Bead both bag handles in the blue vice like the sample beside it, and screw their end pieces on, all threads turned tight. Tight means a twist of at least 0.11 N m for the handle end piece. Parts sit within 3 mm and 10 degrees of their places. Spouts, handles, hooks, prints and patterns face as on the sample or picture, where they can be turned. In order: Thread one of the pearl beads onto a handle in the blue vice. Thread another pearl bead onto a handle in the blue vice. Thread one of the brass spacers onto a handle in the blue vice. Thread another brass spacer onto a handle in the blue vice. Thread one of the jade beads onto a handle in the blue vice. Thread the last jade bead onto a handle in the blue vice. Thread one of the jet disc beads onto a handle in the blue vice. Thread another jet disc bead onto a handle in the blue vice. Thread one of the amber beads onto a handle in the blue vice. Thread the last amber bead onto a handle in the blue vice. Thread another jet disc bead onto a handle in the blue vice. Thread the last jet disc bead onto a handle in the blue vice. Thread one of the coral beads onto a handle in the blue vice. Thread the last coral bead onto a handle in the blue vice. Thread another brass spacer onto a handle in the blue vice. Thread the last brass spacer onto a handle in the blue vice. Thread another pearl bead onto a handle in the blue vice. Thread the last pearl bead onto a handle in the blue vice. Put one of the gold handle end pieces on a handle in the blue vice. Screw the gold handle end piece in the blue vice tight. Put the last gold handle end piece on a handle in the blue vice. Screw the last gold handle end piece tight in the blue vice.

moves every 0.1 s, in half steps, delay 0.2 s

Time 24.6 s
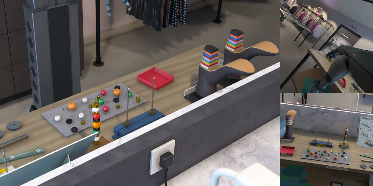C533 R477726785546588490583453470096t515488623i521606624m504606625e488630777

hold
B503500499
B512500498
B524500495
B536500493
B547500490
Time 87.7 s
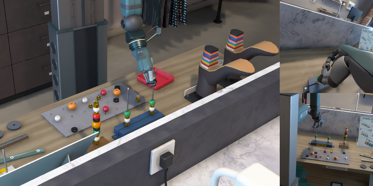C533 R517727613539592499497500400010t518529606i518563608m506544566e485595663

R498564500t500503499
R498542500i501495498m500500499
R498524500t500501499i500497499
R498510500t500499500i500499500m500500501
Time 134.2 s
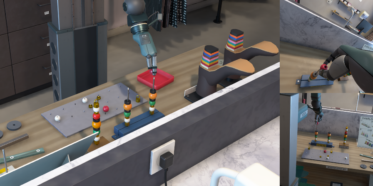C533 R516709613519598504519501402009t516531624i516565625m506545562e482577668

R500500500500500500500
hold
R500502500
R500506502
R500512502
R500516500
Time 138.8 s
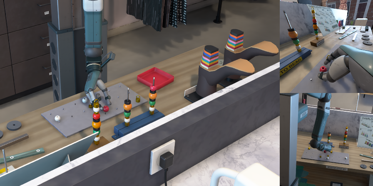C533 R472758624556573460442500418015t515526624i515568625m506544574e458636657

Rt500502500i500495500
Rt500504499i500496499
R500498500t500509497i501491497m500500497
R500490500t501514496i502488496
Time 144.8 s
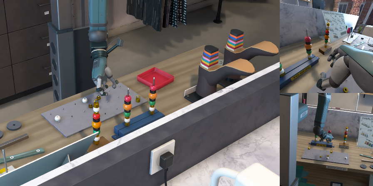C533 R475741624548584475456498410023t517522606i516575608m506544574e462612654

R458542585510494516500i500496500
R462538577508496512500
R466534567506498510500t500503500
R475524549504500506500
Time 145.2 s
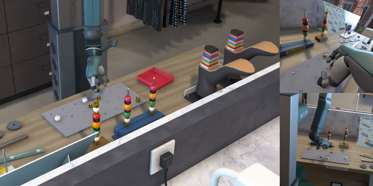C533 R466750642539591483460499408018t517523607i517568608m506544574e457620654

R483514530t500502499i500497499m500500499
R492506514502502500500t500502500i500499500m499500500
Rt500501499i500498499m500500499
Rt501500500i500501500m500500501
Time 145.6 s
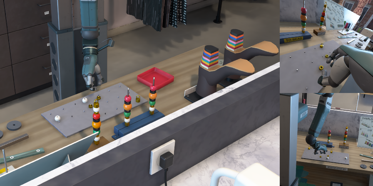C533 R462754650536592484460500408014t517526606i517566607m506544574e454625654

Rt501501500
R500502498i500501501
R502510492500498500500
R506518484
R509532476500498500500
R511542474500498500500
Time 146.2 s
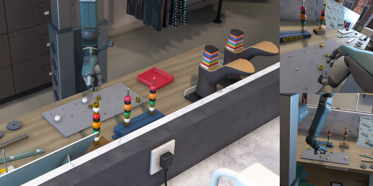C533 R463756649536592485460500408013t518528606i517567608m506544574e454626654

R506540482500498500500
R502526490t500505501i500495500
R500514498
R500506500t500504500i501495500
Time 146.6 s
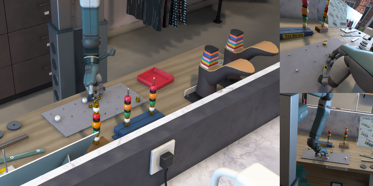C533 R464764644536592485462500408013t518528606i517567608m506544574e455632656

Ri501495500
Ri501495500
Ri500497500
Rt500500499i500499499m500500499
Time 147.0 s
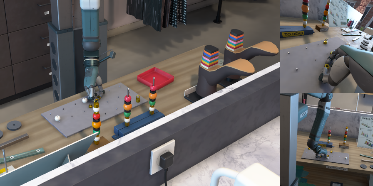C533 R464765644536592485462500408005t518532606i518560608m506544574e455632656

R500500502t500502498i500497498m500500497
R500490502t500504497i500496497
R502474498t500503498i500497498m500500497
R512448490500496500500t500502500i501496499m500500497
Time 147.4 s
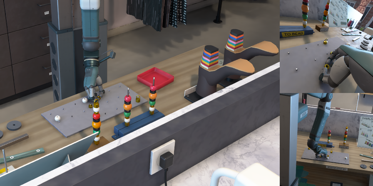C533 R464764644536592485462500408004t518532605i518559608m506544572e455632656

R526428483500492500500t500501500i501497499m500500497
R543418475500488500500i501496499m500500497
R555414467500486500500t500502499m500500497
R563416462500484500500i500495498m500500497
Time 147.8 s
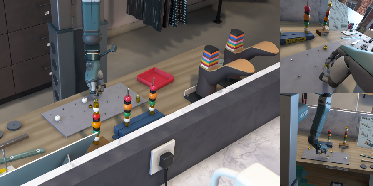C533 R468752642537592486465500406004t518533606i519559608m506544569e460618654

R567420460500484500500i500496498m500500497
R571424458500484500500i501495498m500501498
R575426456500484500500t500503498i501495497m500501498
R577430454500486500500t500504498i501494497
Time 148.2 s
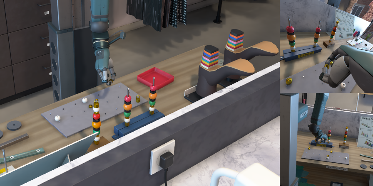C533 R481735634538592490476500403004t518533606i518559608m506544565e469598657

R579436454500486500500t500502499i501496498
R583444450500486500500
R587452448500486500500
R585464450500488500500t500501499
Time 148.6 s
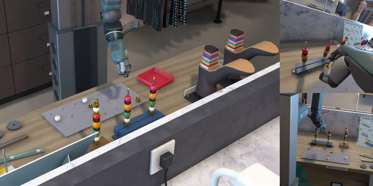C533 R497720624538592495487500401004t518533606i518559608m506545564e476584662

R577478456500490500500m500500502
R555492467500492500500
R535502481i500497498m500499502
R516504490
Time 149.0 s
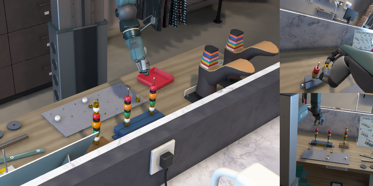C533 R514714614539592499496500400004t518533606i519559608m506545565e482582666

hold
hold
hold
R500506502500500500500
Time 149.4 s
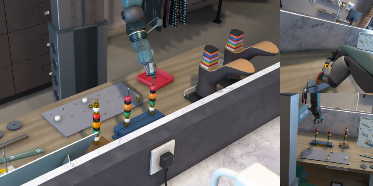C533 R517714612539592499497500400004t518533606i518559608m506544566e483583666

R502512504
R502516504
R500520502
R498530500
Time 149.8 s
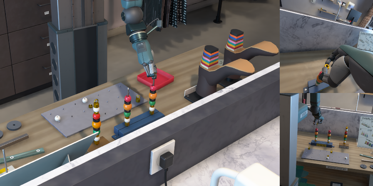C533 R518717613539592499497500400004t518533606i518559608m506544566e484585665

R498538500
R500538500i501496498m500500501
R500528502i501497499m500501500
R500516502i500499500m500500499
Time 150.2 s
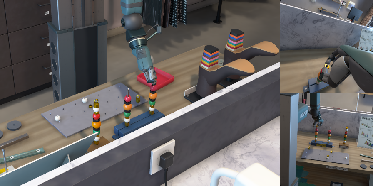C533 R518723613539592499497500400004t518533606i518559608m506544566e484590664

R498508500t500499500i500501500m500500499
R498502500t500496501i499503500
Rt500494501i499505500
Rt499494501i499507499m500499504
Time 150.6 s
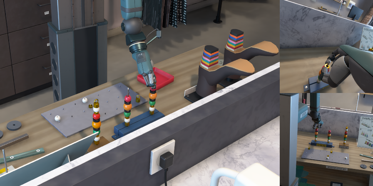C533 R518726613539592499497500400006t518532606i518561608m506544565e485594663

Rt499497500m500500506
R498500500i500502500m500500506
R488500500500502500500m500500505
R474502501500504500500t500501500
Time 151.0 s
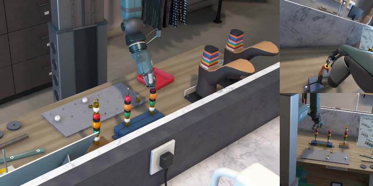C533 R517726613539592499497500400014t517526607i517568607m506544570e485594663

R450510509500508500500i500499500
R430520516500510502500
R413532522500510504500
R405542525500510506500
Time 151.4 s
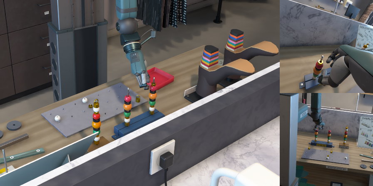C533 R508728615538592497492500400013t517527607i517567608m506543574e480594661

R403548529500510508500
R403548527502510508500
R403548527502510508500
R401548529502510510500
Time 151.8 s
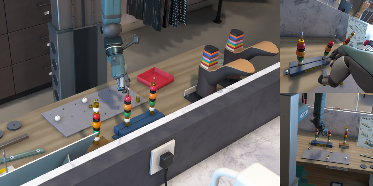C533 R488738620533594495484500401013t517527607i517567608m506543574e470601656

R401548529502512508500
R403548529502514508500
R409544526502514506500
R419538522502514506500
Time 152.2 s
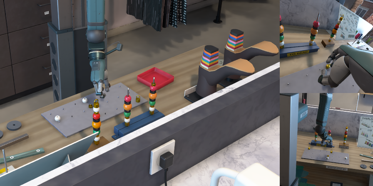C533 R470747625528596493477500403013t517527607i517567608m506543574e461608654

R440526516502512504500
R460516511
R480506505500504502500
hold
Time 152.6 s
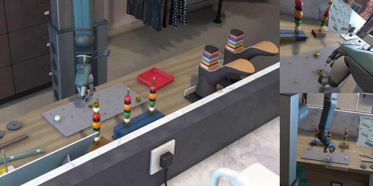C533 R455754630524597492468500405013t517527607i517567608m506543574e449616653

hold
R498500500
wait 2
R506510498500498500500
R512520496
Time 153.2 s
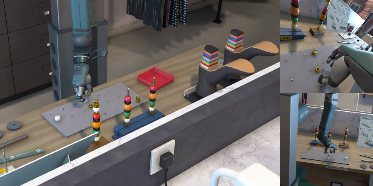C533 R453754630523597492467500406013t517527607i517567608m506543574e447617653

R516534494500496500500
R518544494500496500500
R512538496500496500500
R506524498t500504500i500495500
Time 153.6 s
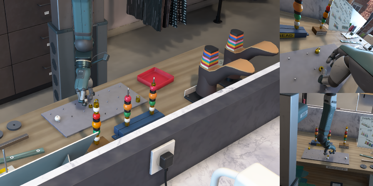C533 R456761629524597493470500405013t517527607i517567608m506543574e449623654

R502514500
Ri501495500
R500502500t500502500i501495500
Rt500502500i501495500
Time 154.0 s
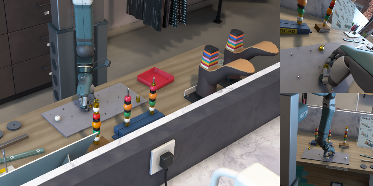C533 R457765629524597493471500404007t518531606i518562608m506543574e450627654

Rt500503500i500495500
Rt500500499i500499499
R500500500t500502498i500498498m500500498
R500492500t501504498i501496497m500500497
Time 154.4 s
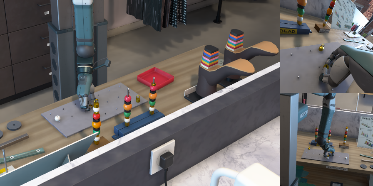C533 R457765629524597493471500404005t517532607i518559608m506543574e450627654

R500476500t501503499m500500497
R506454494500498500500t500500499i500498499m500500497
R514436484500496500500t499499499m500500497
R527422473500494500500m500500497
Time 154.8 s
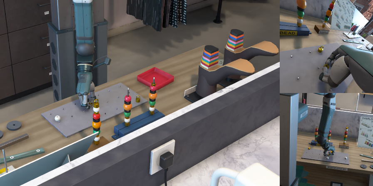C533 R458760628524597493471500404004t518532606i518559608m506543570e450622654

R537416465500492500500t500501500m500500497
R543416459500490500500t500501500i500499499m500501498
R547420455500490500500t500502500i500498499
R549422451500490500500
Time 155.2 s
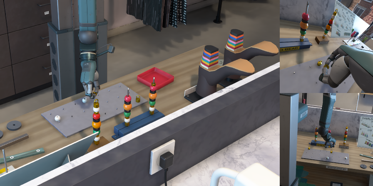C533 R464742621524597494477500403005t518532606i518559607m507544567e455604654

R553424449500490500500
R555428447500490500500
R560434444500490500500
R562440442500490500500
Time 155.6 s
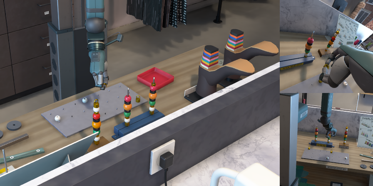C533 R474728612524597496483500401004t518533606i518559608m507544566e460593656

R564448440500490500500
R562462442500490500500
R553476447500492500500
R539490461500494500500
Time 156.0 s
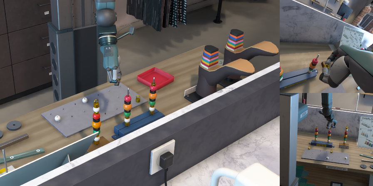C533 R488715598525597498492500400004t518533606i518559608m507544566e467583660

R525500477
R512502490
hold
hold
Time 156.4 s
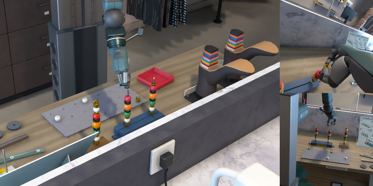C533 R494714592525597499494500400004t518533606i518559608m507544566e469585660

hold
R500506502
R500514504
R500518504
R500522500
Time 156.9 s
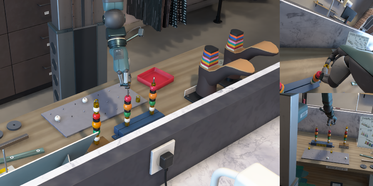C533 R494715593525597499494500400004t518533606i518559608m507544566e469586659

R500530500500500500500
R500538500
R500536500
R500528500
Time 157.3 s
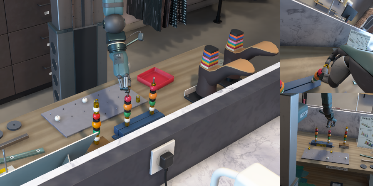C533 R494721593525597499494500400004t518533606i518559608m507544566e470592658

R500516502i500499500
R500508500t500499500i500501500
Rt500496501i500503500
R498500500t500494500i500505499
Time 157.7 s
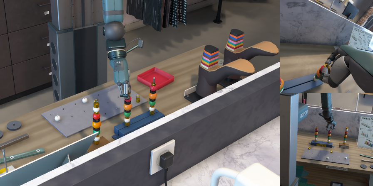C533 R494726593525597499494500400004t518533606i518560608m507544566e470596657

Rt499493501i499507500m500499504
Rt500497500i499505500m500499505
Rm500500505
Rt501499504i499504506
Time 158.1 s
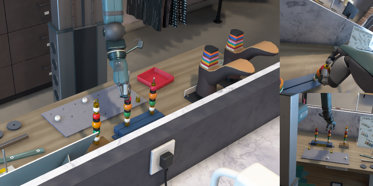C533 R494726593525597499494500400014t517526607i518566608m507544569e470596657

Rt501489513i498515515
Rt501475517i498529516m500500502
Rt500468511i499531507
Rt498475503i501520500
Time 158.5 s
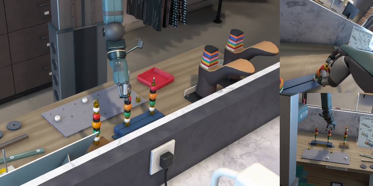C533 R494726593525597499494500400028t518519616i515579620m507544572e470596657

Rt497487499
Rt497494499
Ri500501500
hold
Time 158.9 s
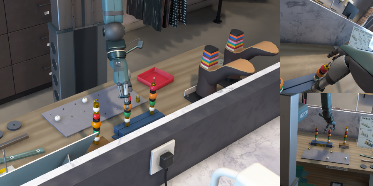C533 R494726593525597499494500400072t515488623i516605624m506544574e470596657

R494500500
R484500502500502500500
R470502509500504502500t500511502i499488502
R455510521500502504500
R447520539498496510500t500514501i500486501
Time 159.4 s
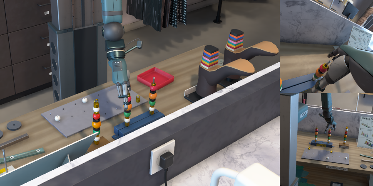C533 R492726593524597498493500400071t515488623i515605624m506544574e468595657

R440530558496486516500t500510500i500489500
R440536572495478524500t500509500i500490500
R440540576493472528500t500509500i500490500
R440540578493470532500t500509500i500489500
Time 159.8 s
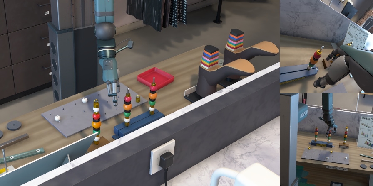C533 R480731603516599497499497400046t515505625i515587626m506544574e464596656

R440540578495468534500t500508500i500489500
R442542580497468534500t500508500i500494500
R442542578497470532500t500508500i500494500
R444540574497476528500t500501499i500497499
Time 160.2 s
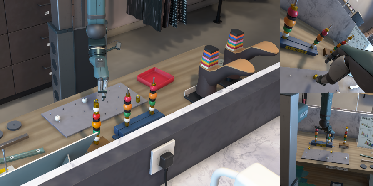C533 R467740619493600494523495403029t515515625i515574626m507544574e459601654

R446536567497484522500t501503499i501492499
R457528553498490516500t500505500i500499500
R469518535500496510500t500504500i500498500
R481508520t500507499i500494499m500500498
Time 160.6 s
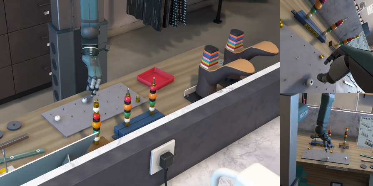C533 R456747633477597489538498407022t515519624i515569625m507544574e454608653

Rt500502500i500501500m500500501
hold
hold
R498510500t500499500
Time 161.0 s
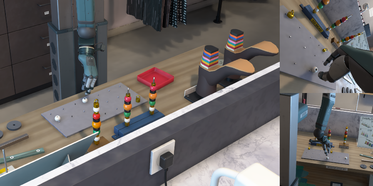C533 R451749638473596488539500408015t515526624i516566625m507544574e451611653

R498522500
R498536500
R498544498t500505500i500496500
R498538500
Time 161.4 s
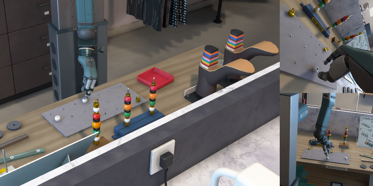C533 R451752638473596489539500408017t515525624i515569625m507544575e451615653

R500526500t500505500i500496500
R500512500500500500500t500504500i500496500
Rt500504500i500496500
Rt500499500i500499500
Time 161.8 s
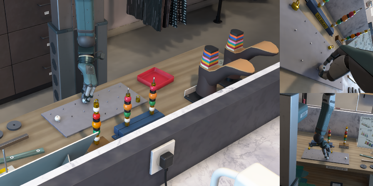C533 R451759638473596489539500408010t515529624i516565625m507544575e451621654

Rt500504499i500495499m500500499
R500498500t500509497i501491497m500500497
R500490500t501513496i502488496
R502476500m500500497
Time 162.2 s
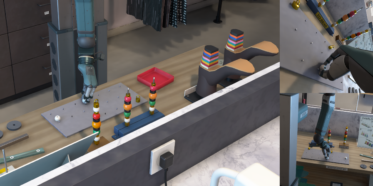C533 R451760638473596489539500408008t515531624i515563625m507544574e451621654

R514454494500496500500t501513496i502488496m500500497
R528438489500492500500m500500497
R547428481500488500500m500500497
R561426478500484500500m500500497
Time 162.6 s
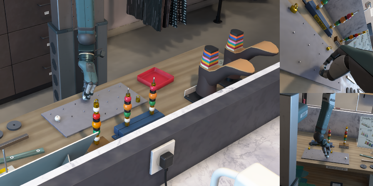C533 R452754637473596488540500408006t515532624i516562625m507544571e452616653

R571428474500482500500
R577432472500480500500m500500497
R579436472500480500500
R581440472500482500500m500500497
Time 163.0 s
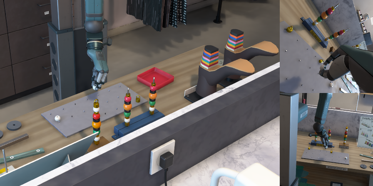C533 R466737632475596485551500414006t515532624i516562625m507544567e464596656

R585442470500482500500
R587444468500482500500
R589448468500484500500
R589452468500484498500
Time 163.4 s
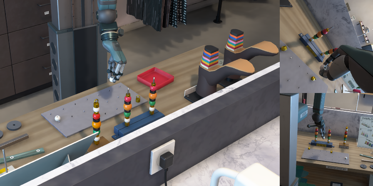C533 R483724625477595481563500422006t515532624i516562625m507544564e474583662

R591456468500484500500
R591458468500486500500
R585466468500488498500
R575476474500490500500
